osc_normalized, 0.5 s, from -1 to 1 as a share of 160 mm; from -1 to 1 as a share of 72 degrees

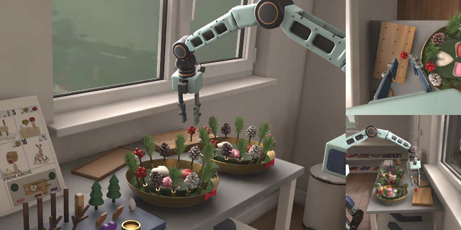R 697 -33 128, 8 -29 -95, -96 -29 1, 39. Base. Camera -306 1209 596, 63 -72 -28, -74 -67 6

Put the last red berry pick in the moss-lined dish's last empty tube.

[0.011, -0.045, -0.055, 0.000, -0.003, -0.024, 0.43, 0.000, 0.000, 0.000]
